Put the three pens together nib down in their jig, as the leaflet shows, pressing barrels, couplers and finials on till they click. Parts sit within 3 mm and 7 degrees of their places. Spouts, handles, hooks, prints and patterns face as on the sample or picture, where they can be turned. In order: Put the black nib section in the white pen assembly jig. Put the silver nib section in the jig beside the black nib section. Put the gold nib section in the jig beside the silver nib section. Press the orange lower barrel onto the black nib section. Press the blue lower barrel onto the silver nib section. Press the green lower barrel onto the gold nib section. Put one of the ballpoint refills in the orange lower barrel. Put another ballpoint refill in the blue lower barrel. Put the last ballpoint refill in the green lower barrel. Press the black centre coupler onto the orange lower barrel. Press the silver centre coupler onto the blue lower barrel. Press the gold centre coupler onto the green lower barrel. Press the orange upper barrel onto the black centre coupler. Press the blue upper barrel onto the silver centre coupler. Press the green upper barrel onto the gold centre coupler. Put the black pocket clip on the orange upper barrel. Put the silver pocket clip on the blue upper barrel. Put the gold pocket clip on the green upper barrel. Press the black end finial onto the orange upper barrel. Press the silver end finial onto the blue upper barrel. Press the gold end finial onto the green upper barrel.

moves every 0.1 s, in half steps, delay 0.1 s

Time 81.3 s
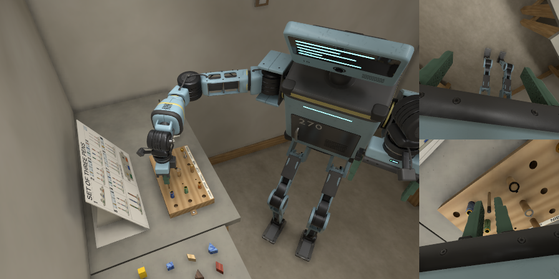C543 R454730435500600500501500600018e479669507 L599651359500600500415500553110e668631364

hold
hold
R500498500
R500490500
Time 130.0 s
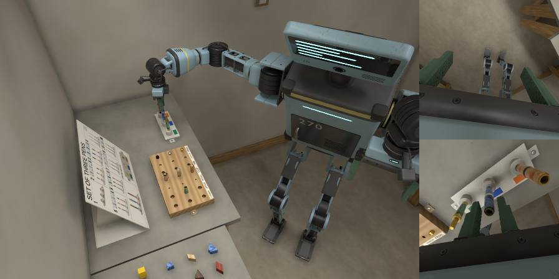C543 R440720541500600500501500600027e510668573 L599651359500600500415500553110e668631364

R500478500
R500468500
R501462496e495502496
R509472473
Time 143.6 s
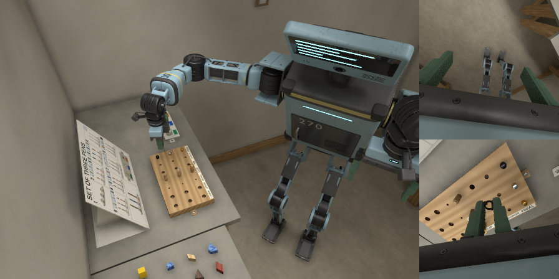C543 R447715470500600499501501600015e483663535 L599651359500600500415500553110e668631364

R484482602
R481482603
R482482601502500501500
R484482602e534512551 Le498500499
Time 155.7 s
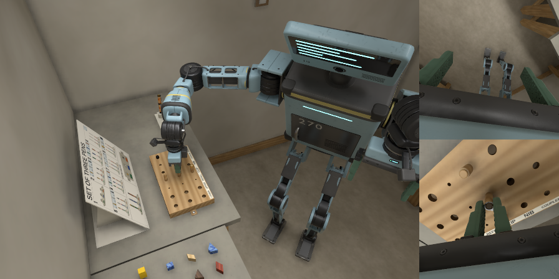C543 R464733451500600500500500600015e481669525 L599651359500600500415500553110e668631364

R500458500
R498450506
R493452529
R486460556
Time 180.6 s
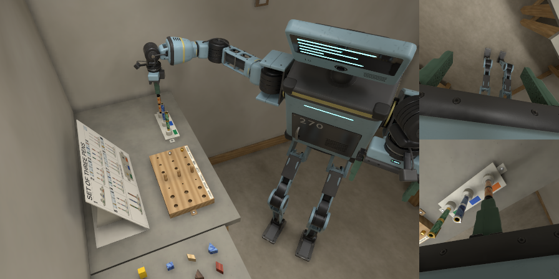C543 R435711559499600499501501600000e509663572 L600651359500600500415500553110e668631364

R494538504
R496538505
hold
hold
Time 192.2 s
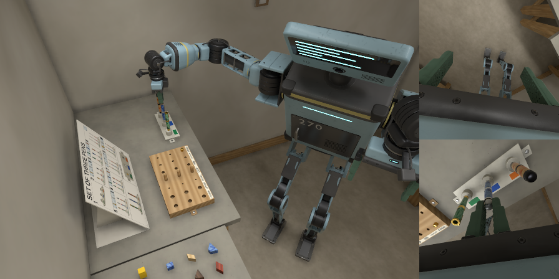C543 R441712542500600500501500600012e510663572 L599651359500600500415500553110e668631364

R499508497
R498506499
R498506499
hold
hold
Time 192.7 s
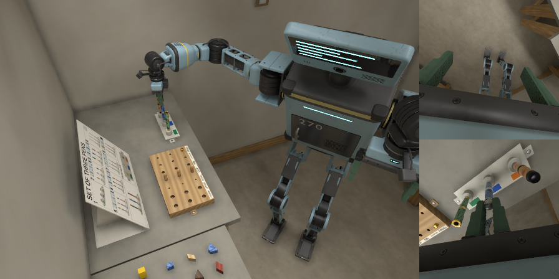C543 R440712541500600500501500600012e509663572 L600651359500600500415500553110e668631364

R500502500
R500500500500500500514
hold
hold
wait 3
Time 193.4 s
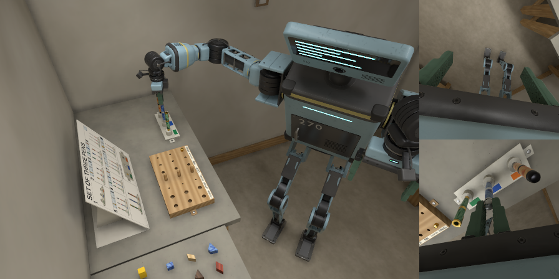C543 R440712541500600500501500600012e509663572 L599651359500600500415500553110e668631364

hold
hold
R500498500
R500488500
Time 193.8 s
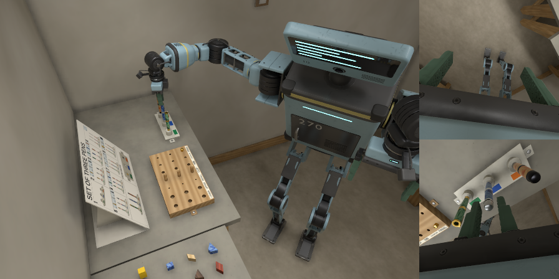C543 R440712541500600500501500600026e509663572 L599651359500600500415500553110e668631364

R500478500
R501482498
R499490497
hold
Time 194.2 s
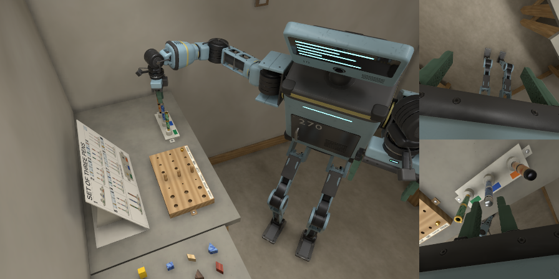C543 R440709541500600500501500600026e509663572 L599651359500600500415500553110e668631364

hold
hold
R502500501500500500474
hold
R499500502
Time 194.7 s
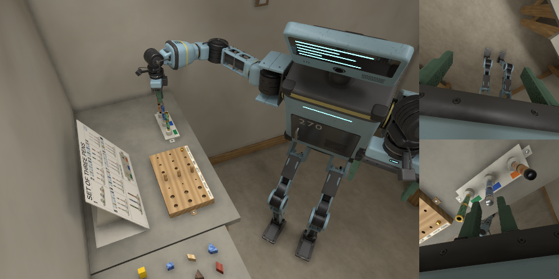C543 R440708541500600500501500600024e509663572 L599651359500600500415500553110e668631364

hold
hold
hold
R501504498e498508499
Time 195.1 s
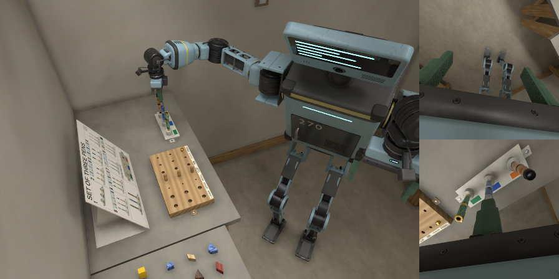C543 R440708541500600500501500600000e509663572 L599651359500600500415500553110e668631364

R503510499
R502514501
R501516503
R499516502
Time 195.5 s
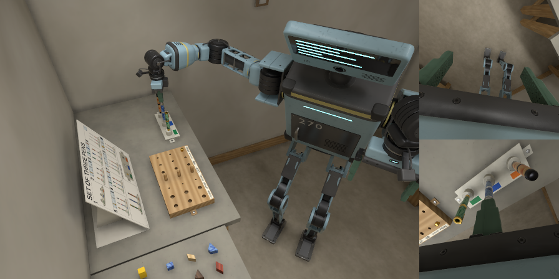C543 R441710541500600500501500600000e509664572 L599651359500600500415500553110e668631364

R499524504
R498530506
R498538508
R500540506
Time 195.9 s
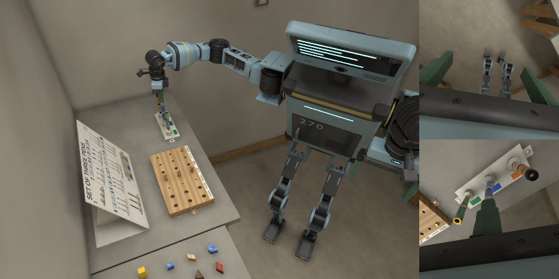C543 R441711541499600499501501600000e510664573 L600651359500600500415500553110e668631364

R500540506
hold
R496540505
hold
R495530503
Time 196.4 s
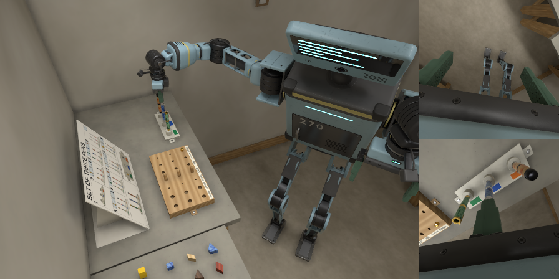C543 R441711541499600499501501600000e510664573 L600651359500600500415500553110e668631364

R492512498
R491504495
R495504496
R502504501
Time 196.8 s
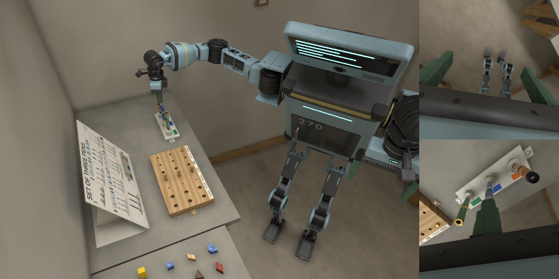C543 R440710540500600500501500600000e509663572 L599651359500600500415500553110e668631364

R506504502
R505502504
R503496503
R502492501500500500526
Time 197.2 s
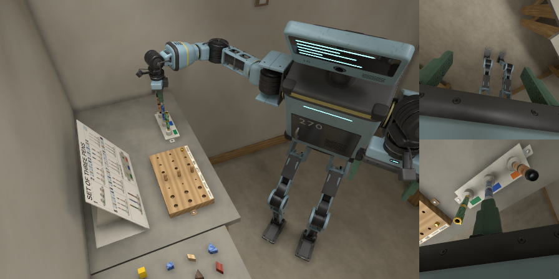C543 R441710541500600500501500600000e509663572 L599651359500600500415500553110e668631364

R501490498e500506500
R501490498
R500492500
hold
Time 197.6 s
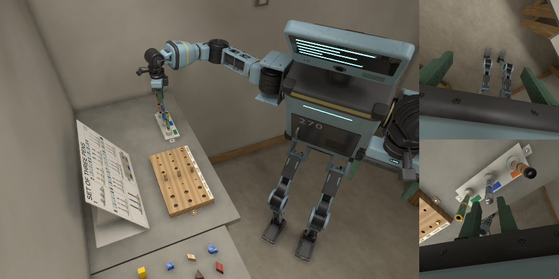C543 R441708541500600500501500600026e509664572 L599651359500600500415500553110e668631364

hold
hold
R498494499
R501490496
R511490478
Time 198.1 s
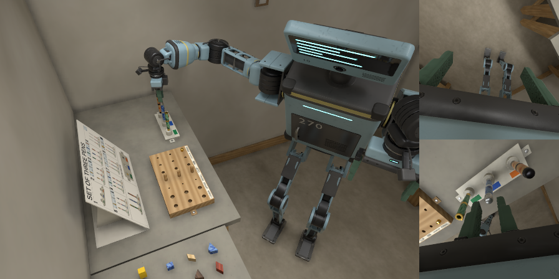C543 R441707541500600500501500600026e509663572 L599651359500600500415500553110e668631364

R522494457
R533506431
R541518412e489506490
R546526403e485508487
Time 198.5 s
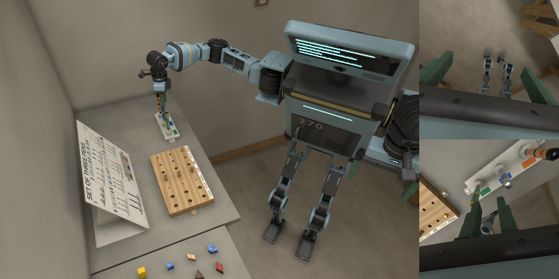C543 R446707529500600500501500600026e509663572 L599651359500600500415500553110e668631364

R546528403e479504481
R545530405e477500480
R544534409e471500472
R542544410e467502466
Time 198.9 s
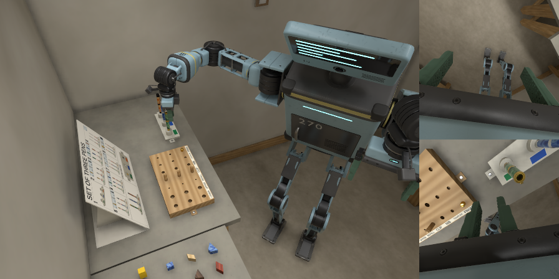C543 R456713508500600500501500600026e504664568 L599650359500600500415500553110e668631364

R542558417
R533568431
R527580450
R514568469
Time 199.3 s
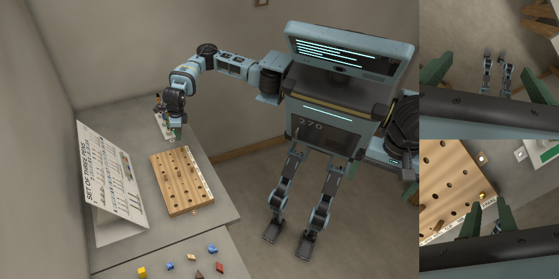C543 R464727491500600500501500600026e497664560 L599651359500600500415500553110e668631364

R506548487
R501524498
hold
R500500500
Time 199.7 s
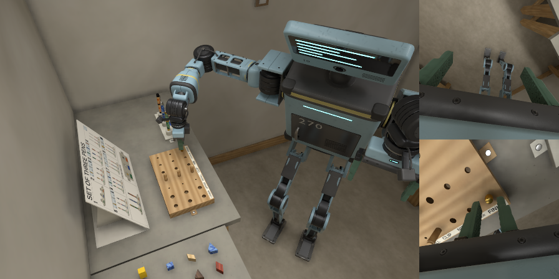C543 R465736488500600500501500600026e495664557 L599651359500600500415500553110e668631364

hold
R500502500
R500512500
R500522500
R500524500
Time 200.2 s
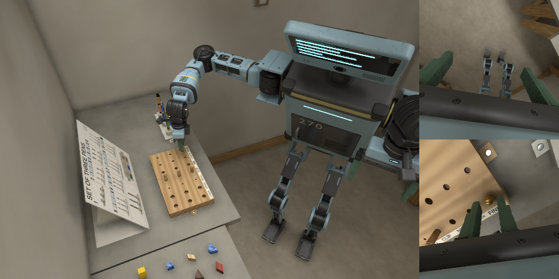C543 R465738488500600500501500600026e494664556 L599651359500600500415500553110e668631364

R500520500
hold
R500502500
R500500500
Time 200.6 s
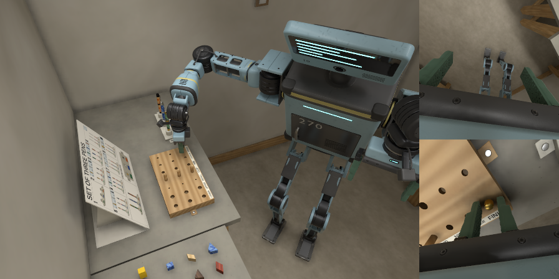C543 R465741488500600500501500600026e494665556 L599651359500600500415500553110e668631364

R500500500500500500474
hold
hold
hold
R500492500
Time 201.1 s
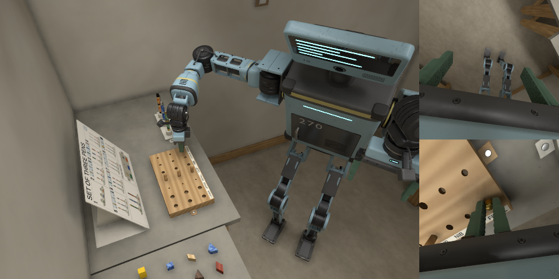C543 R465741488500600500501500600013e494665556 L599651359500600500415500553110e668631364

R500480500
R496466507
R488454523
R479444539
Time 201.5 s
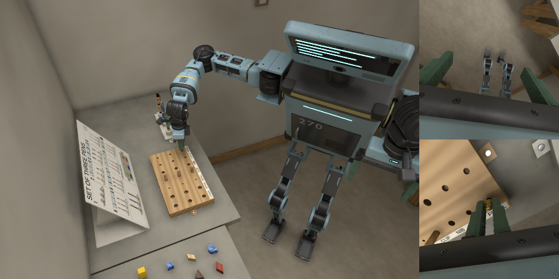C543 R465737489500600500501500600012e495664557 L599651359500600500415500553110e668631364

R471440556e527504534
R464438564
R464438566
R464438566
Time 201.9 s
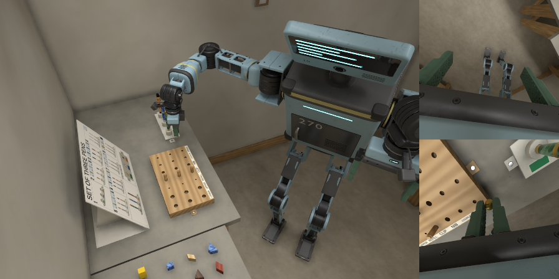C543 R459724500500600500501500600012e501664564 L599651359500600500415500553110e668631364

R464438564
R464442564
R467446563
R473460552
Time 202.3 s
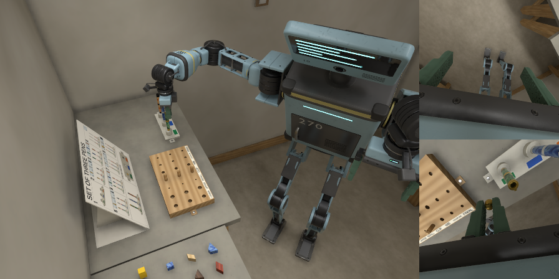C543 R451710515500600500501500600012e505663568 L599651359500600500415500553110e668631364

R483484534
R489498520e503506503
hold
hold
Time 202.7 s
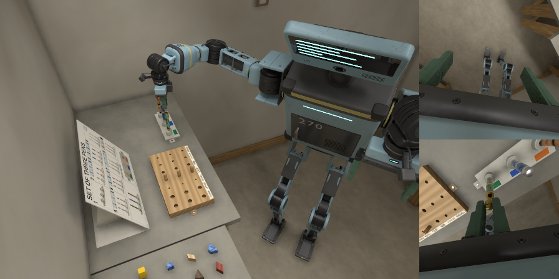C543 R447705523500600500501500600012e506663570 L599651359500600500415500553110e668631364

R500502500
hold
R500510500
R501528498
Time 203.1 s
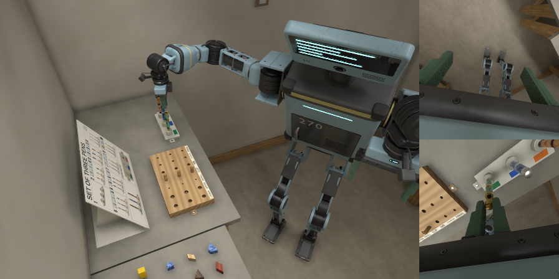C543 R447706523500600500501500600012e506663570 L599651359500600500415500553110e668631364

R503534499
R502524501
R500516500
R498512499
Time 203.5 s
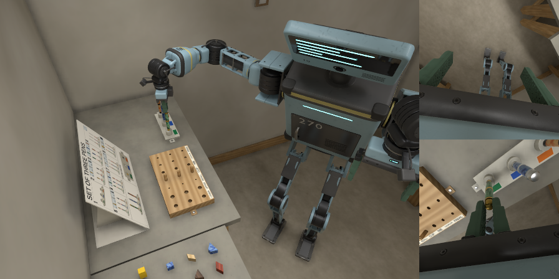C543 R447711523500600500501500600012e507663570 L599651359500600500415500553110e668631364

R497508501
hold
hold
hold
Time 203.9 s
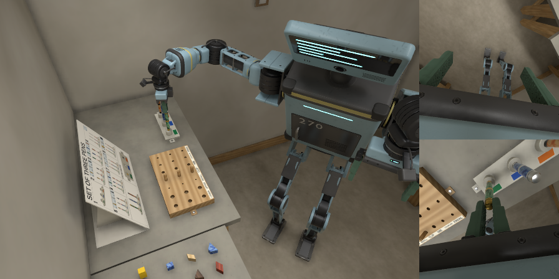C543 R447712523500600500501500600012e507663570 L600651359500600500415500553110e668631364

R500504500
R501500498500500500514
hold
hold
hold
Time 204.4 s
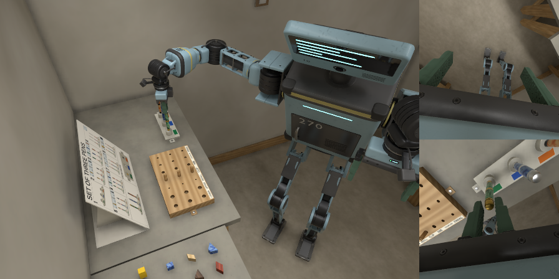C543 R447712523500600500501500600026e507663570 L599651359500600500415500553110e668631364

R500498500
R500488500
R500480500
R500482500
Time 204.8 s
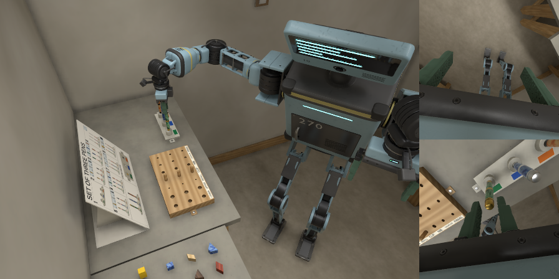C543 R447711523500600500501500600026e507663570 L599651359500600500415500553110e668631364

R498490499
hold
hold
hold
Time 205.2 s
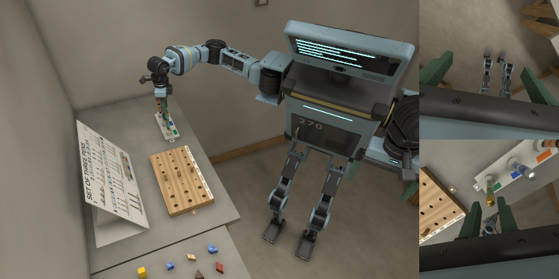C543 R447709523500600500501500600026e506663570 L599651359500600500415500553110e668631364

R502500501500500500474
hold
hold
hold
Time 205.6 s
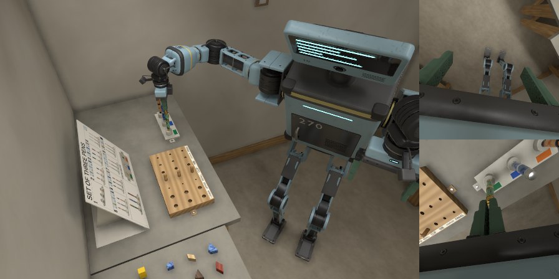C543 R447709523500600500501500600000e507663570 L599651359500600500415500553110e668631364

R500502500
R501508503
R503512503
R501516503e500508500
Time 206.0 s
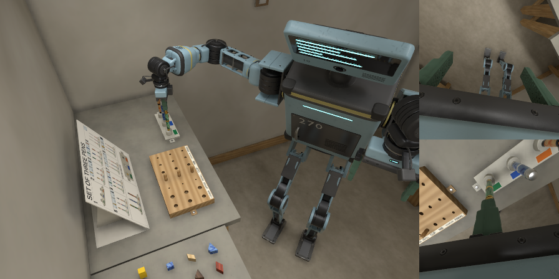C543 R447710523500600500501500600000e507663570 L599651359500600500415500553110e668631364

R499516502
R499524504
R497532503
R496538505
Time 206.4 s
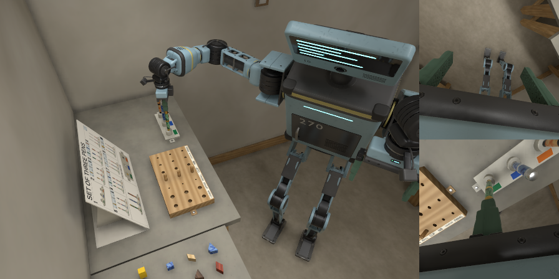C543 R448711523499600499501501600000e507664571 L600651359500600500415500553110e668631364

R498542506
R498542506503500497500
hold
hold
R494522500
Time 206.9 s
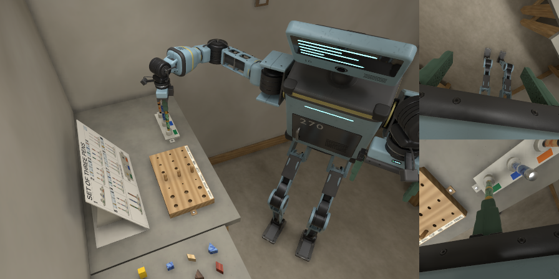C543 R448711524498600499501501600000e507664571 L600651359500600500415500553110e668631364

R491506495
R492504493
R499504497
R506504502
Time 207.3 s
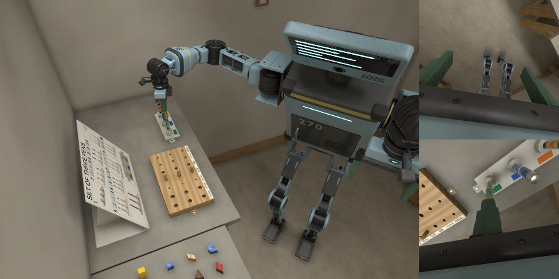C543 R446710523500600500501500600000e506663569 L599651359500600500415500553110e668631364

R507502504
R503500503
R500494500500500500526
R501490498
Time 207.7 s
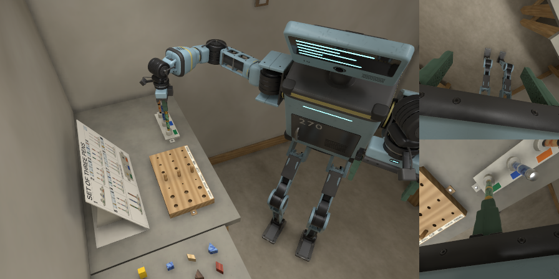C543 R447710523500600500501500600000e507663570 L599651359500600500415500553110e668631364

R501488498
R500492500
R499496502
R500498500
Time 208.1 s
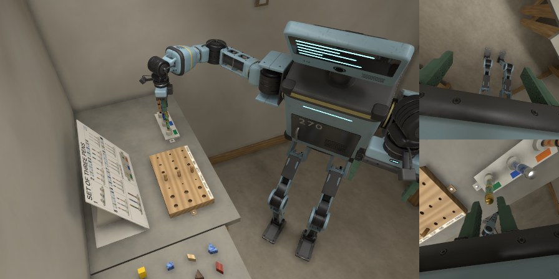C543 R447708523500600500501500600026e507663570 L599651359500600500415500553110e668631364

hold
R500500500
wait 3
R500508500500504500500
R498516499500510500500
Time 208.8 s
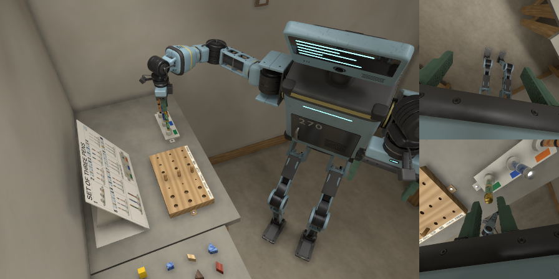C543 R447708523500600500501500600026e507663570 L599651359500600500415500553110e668631364

R498524499500512500500
R498528499500510500500e500506500
R499524502500506500500e503508503
R500514500
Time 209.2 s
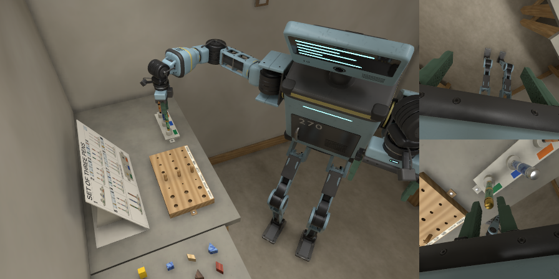C543 R447713523500600500508499600026e507663570 L599651359500600500415500553110e668631364

R500506500
hold
hold
R500500500500500500486
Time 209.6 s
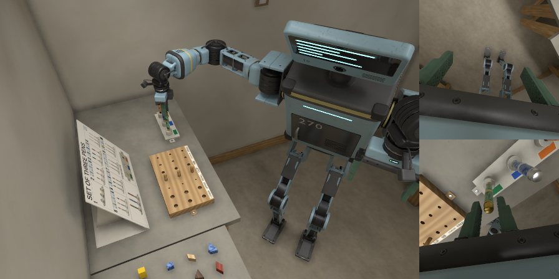C543 R447715523500600500509500600026e507664570 L599651359500600500415500553110e668631364

hold
hold
hold
R500500500500498500500
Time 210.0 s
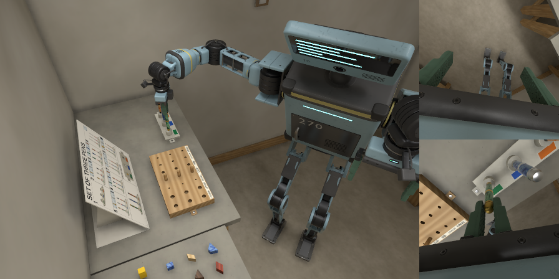C543 R447715523500600500509500600015e507664570 L599651359500600500415500553110e668631364

R500500500500490500500
R500500500500484500500
R500500500500488500500
R500500500500496500511
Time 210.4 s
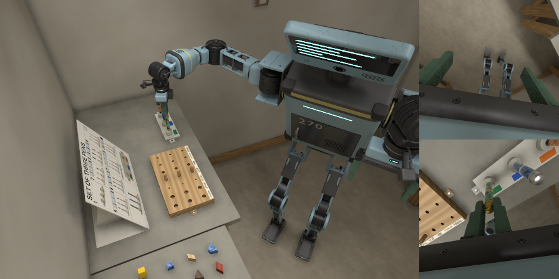C543 R447715523500600500502500600015e507664570 L599651359500600500415500553110e668631364

hold
hold
hold
R500498500
R500490500
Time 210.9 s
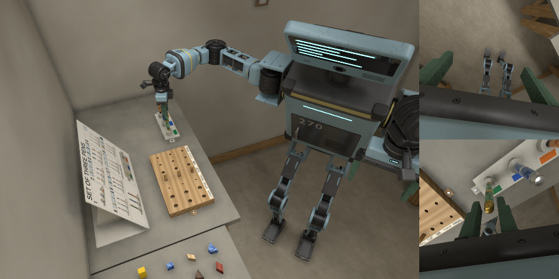C543 R447715523500600500501500600026e507664570 L599651359500600500415500553110e668631364

R500482500
R502476501
R502474501
R500482500
